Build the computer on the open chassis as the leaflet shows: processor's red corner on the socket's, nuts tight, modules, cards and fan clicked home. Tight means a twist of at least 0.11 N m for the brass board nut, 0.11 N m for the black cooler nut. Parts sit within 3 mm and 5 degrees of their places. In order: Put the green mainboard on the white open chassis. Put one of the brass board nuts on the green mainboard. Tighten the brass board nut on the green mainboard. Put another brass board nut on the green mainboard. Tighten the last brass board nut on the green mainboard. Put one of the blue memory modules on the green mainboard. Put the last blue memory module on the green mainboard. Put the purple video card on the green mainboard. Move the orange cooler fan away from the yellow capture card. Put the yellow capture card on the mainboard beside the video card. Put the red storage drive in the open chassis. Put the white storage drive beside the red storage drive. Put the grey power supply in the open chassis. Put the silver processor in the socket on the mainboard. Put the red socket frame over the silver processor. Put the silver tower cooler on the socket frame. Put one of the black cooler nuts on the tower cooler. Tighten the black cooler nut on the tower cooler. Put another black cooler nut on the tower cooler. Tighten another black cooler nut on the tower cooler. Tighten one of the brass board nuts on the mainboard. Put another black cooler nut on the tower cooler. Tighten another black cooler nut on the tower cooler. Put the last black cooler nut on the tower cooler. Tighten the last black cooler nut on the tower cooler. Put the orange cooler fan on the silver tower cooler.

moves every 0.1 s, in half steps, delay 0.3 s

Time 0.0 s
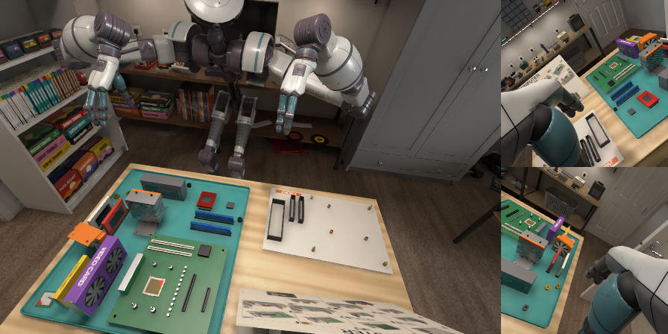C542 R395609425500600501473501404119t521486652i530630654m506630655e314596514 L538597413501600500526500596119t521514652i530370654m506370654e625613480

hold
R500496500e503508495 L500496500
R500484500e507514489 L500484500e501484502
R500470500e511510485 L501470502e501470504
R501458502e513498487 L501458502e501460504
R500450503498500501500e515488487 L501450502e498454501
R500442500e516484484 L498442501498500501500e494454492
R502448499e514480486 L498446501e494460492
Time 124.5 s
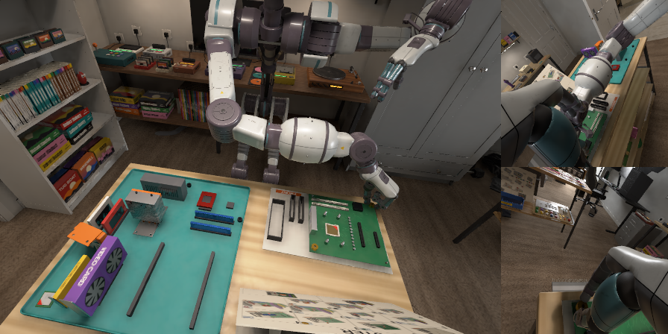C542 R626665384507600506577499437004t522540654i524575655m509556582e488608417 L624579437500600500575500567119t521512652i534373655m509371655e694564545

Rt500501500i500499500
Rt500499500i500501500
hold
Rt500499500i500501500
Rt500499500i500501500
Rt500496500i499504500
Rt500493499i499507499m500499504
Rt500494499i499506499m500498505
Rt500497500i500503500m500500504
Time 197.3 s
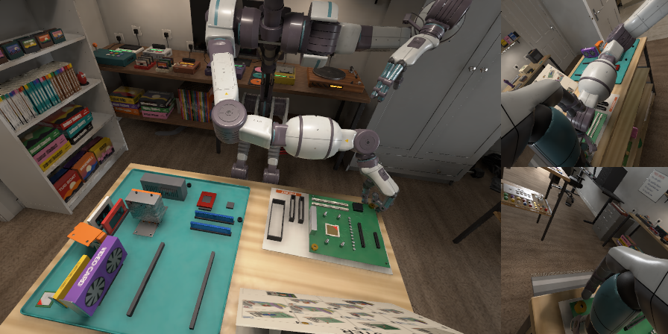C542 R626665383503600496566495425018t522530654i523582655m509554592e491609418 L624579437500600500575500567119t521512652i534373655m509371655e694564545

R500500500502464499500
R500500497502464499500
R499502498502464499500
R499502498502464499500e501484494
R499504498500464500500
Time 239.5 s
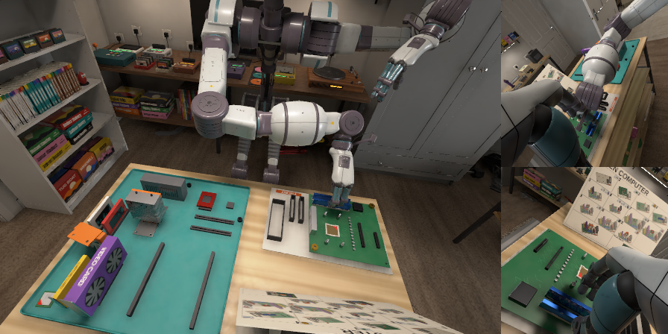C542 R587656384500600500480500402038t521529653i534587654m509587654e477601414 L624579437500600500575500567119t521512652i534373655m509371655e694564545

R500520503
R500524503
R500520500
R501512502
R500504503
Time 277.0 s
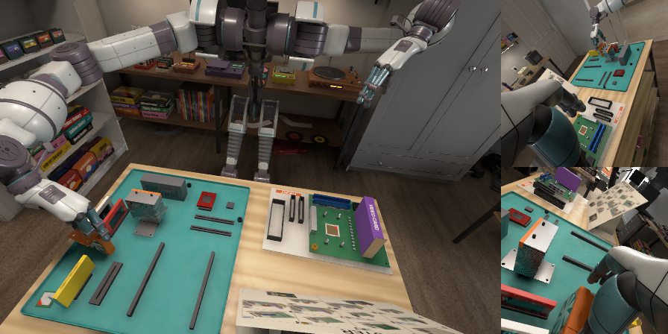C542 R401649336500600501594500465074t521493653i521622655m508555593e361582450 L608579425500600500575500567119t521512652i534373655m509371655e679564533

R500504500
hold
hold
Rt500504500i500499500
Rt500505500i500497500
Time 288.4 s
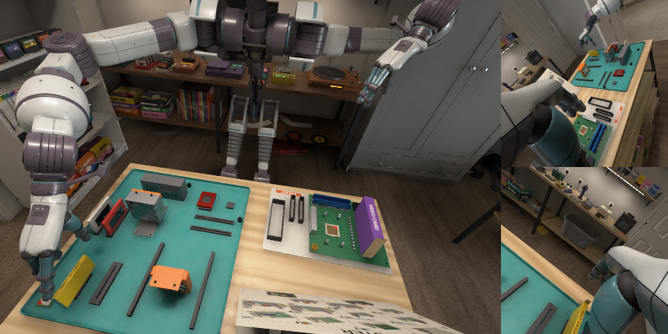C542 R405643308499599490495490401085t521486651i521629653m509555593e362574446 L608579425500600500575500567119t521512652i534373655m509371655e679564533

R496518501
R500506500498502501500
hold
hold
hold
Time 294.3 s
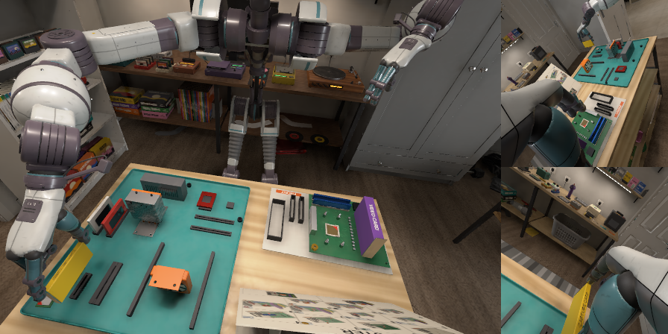C542 R418630300500599489492489401075t521492653i521620655m509555580e371568436 L617579431501600500570500571119t521512652i534373655m509371655e682564543

hold
Rt500534502m500501499
hold
hold
hold
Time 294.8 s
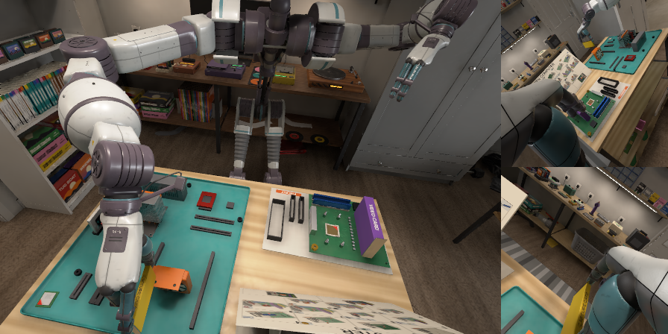C542 R455629290500599489503489401075t522492653i521620655m509555580e391568419 L638579443499600499561501579119t521512652i534373655m509371655e687564562

hold
hold
hold
hold
hold
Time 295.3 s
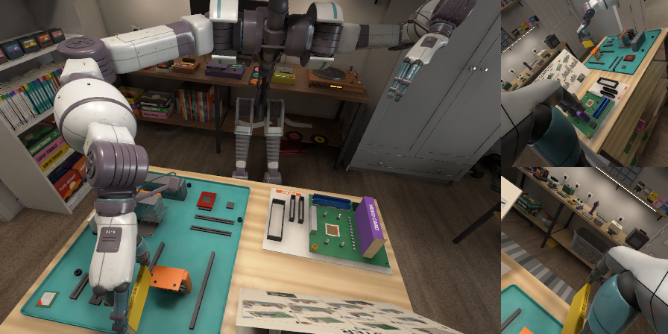C542 R454629290500599489503489401075t521492653i521620655m509556579e390568419 L638579443500600500562500579119t521512652i534373655m509371655e687564561

R504480502
R511460504
R530438511
R554432520500502500500
R577440527500504500500e517472483
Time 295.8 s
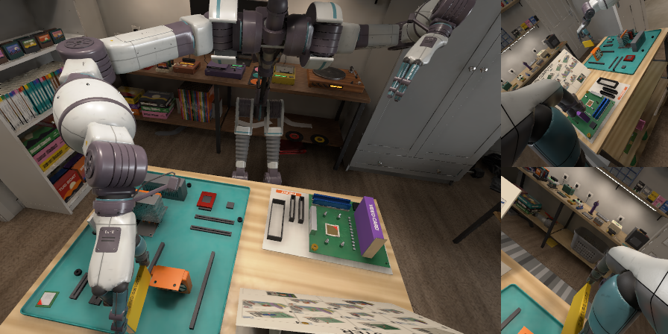C542 R454628290500599489503489401075t521492653i521620655m509556579e390568419 L637579442500600500562500579119t521512652i534373655m509371655e687564561

R592460532e525476477
R602476535501504502500e531484472
R603488536e537492466
R603496536500504500500e540496467
R603494536500504500500e544496466
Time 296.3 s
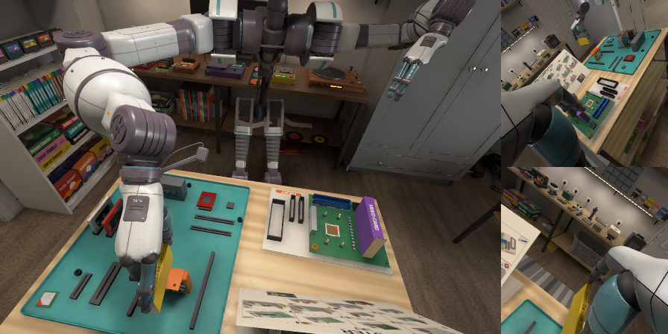C542 R472613296500599488501488401075t521492653i521620655m509556579e395561414 L637579443500600500562500579119t521512652i534373655m509371655e687564561

R605498538e550498463
R605500538501502502500e554498462
R605500538500504500500e557496463
R605500538500504500500e562498461
R603500539501504502500e567498462
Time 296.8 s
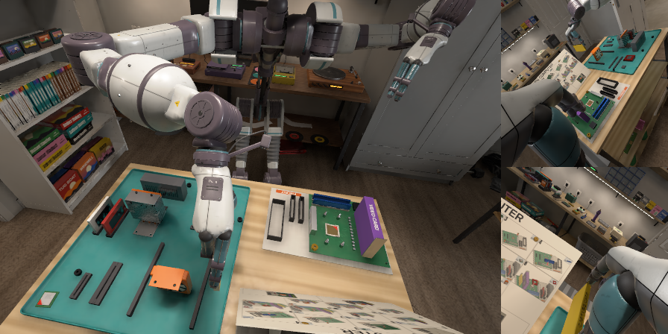C542 R498612305499599488498488401075t521492653i521620655m509556579e404561407 L637579443500600500562500579119t521512652i534373655m509371655e687564561

R603498539501504502500e573496462
R603498536500504500500e579496463
R605502538e578500466
R605500538500502500500e582498468
R605498538500504500500e588498471
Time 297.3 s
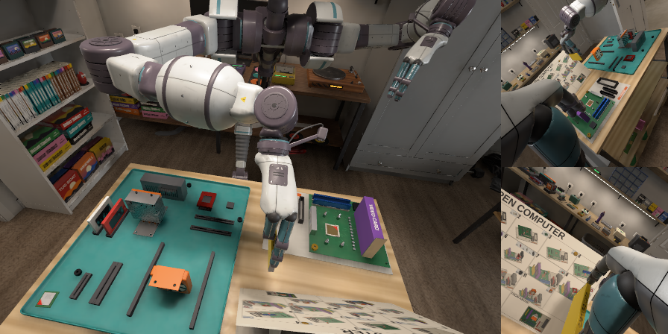C542 R526611316499599489494488401075t521492653i521620655m509556579e422560397 L637579442500600500562500579119t521512652i534373655m509371655e687564561

R603500536501504502500e590500474
R605498538501504502500e593498477
R603502539e595500480
R605498538500504500500e595498486
R605498538e600498489
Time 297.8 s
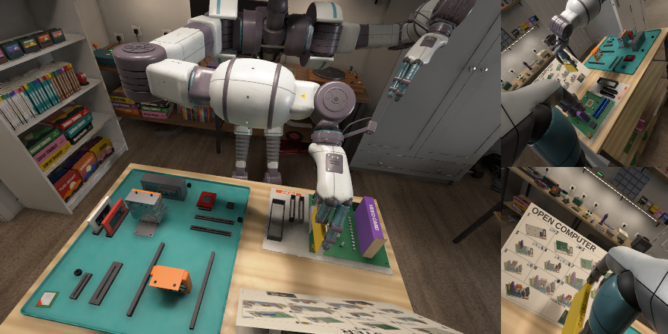C542 R554611325498599489490489401075t521492653i521620655m509556579e445560388 L637579442500600500562500579119t521512652i534373655m509371655e687564561

R605500538500504500500e600500495
R603504539e601502499
R605504538497504500500e602502503
R602518537e603512508
R598530536500502500500e597518513
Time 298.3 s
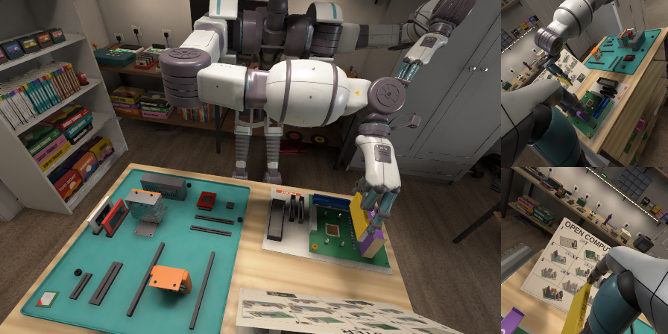C542 R582612336498599490487489401075t521492653i521620655m509556579e471560384 L637579443500600500562500579119t521512652i534373655m509371655e687564561

R587550532500504500500e589528517
R574570527e575538518
R555588519e555548516
R534594513
R516592507499500498500e517578514
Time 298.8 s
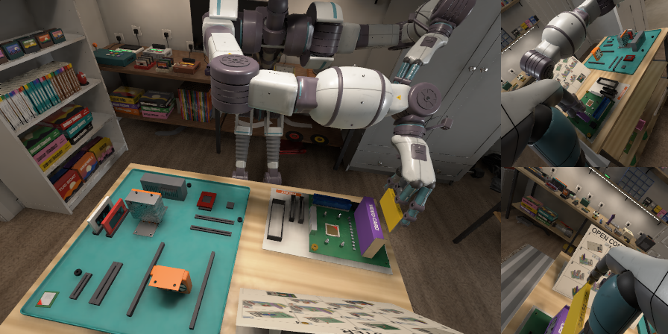C542 R608618345497599489484489402075t521492653i521619655m509556579e499563387 L637579443500600500562500579119t521512652i534373655m509371655e687564561

R504578502e505576512
R500558500
R498538501499500498500
R500516500
hold
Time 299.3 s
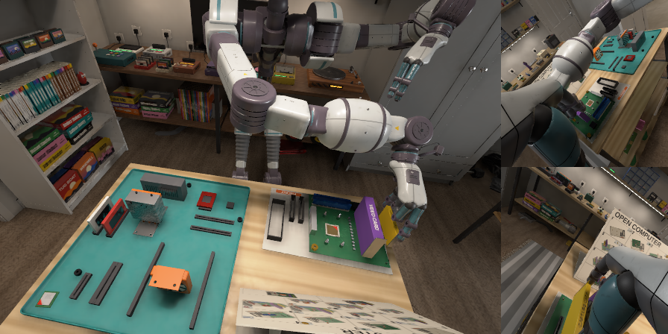C542 R617642349497599489483489402075t521492653i521619655m509556579e508580391 L637579443500600500562500579119t521512652i534373655m509371655e687564561

R500498500
hold
hold
R500504500
R500508500
R500510500e501518504
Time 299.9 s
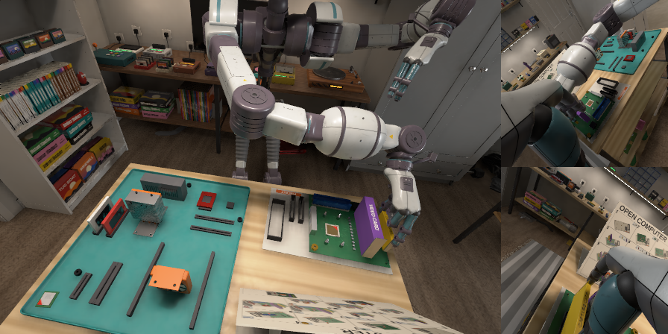C542 R617647349498599489483488402075t521492653i521619655m509556579e508584392 L637579443500600500562500579119t521512652i534373655m509371655e687564561

R500510500e499522506
R498514501e501522504
R500512500e501520504
R500510500e501518504
R500510500
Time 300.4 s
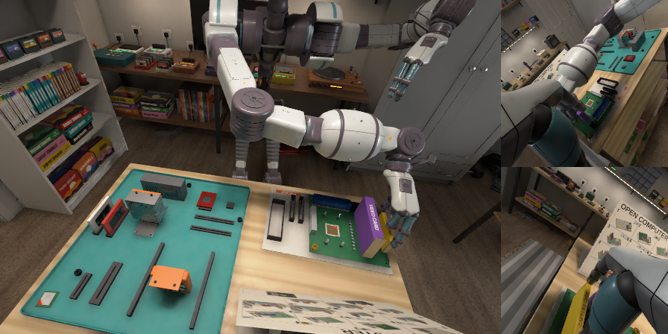C542 R617649349498599489483489402075t521492653i521619655m509556579e508587393 L637579443500600500562500579119t521512652i534373655m509371655e687564561

R500512500
R500514500500502500500
R500518500t502535502i502470502
R500520500500500500500
R499522498
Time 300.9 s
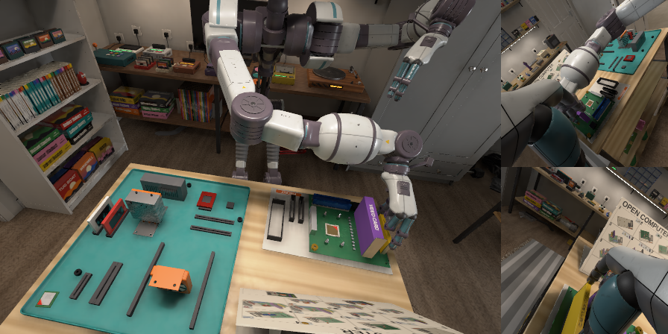C542 R617651349498599489483488402075t521492653i521619655m509556579e508590394 L637579443500600500562500579119t521512652i534373655m509371655e687564561

R499524498
R499524498
hold
hold
R500514500t501522503i501479503
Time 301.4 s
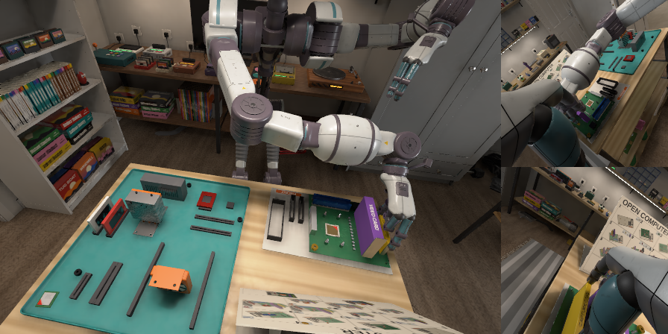C542 R617652349498599488482488402075t521493653i522620654m509556579e508592394 L637579443500600500562500579119t521512652i534373655m509371655e687564561

R500510500t500505501i500495501
R500506500t500499500i500500501
R500502500i500500501
R500500500t500499500i500499500
Ri500498500
Rt500497500i501500500
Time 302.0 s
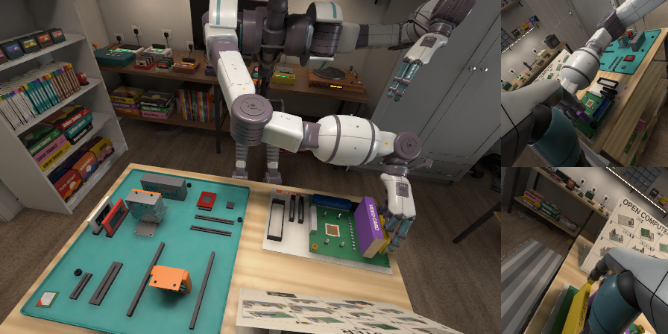C542 R617652349498599488482488402079t520491653i521624654m509556579e508592394 L637579443500600500562500579119t521512652i534373655m509371655e687564561

Rt501495499i501505499m500499505
Ri501507498m500498509
R501504502t501498500i500507498m500498509
Ri499503499m500499508
Rt500501500i499500500m500500506
R500490500t500504501i500496501
